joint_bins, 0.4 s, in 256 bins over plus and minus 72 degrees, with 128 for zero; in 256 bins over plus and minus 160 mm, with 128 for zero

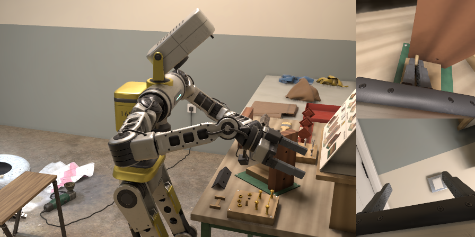R joints 64 87 -49 98 72 -38 26, 553 -495 1177, 93 -3 -37, 8 99 11, 110. L joints 37 40 -57 105 41 -45 14, 514 79 869, 57 -51 -65, -67 -75 0, 6. Torso joints 426. Base. Camera 477 -1584 1667, -21 92 -33, 97 22 0

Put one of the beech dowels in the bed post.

128 128 128 128 128 128 128 255 129 126 128 126 128 128 128 0 128 128 128 128
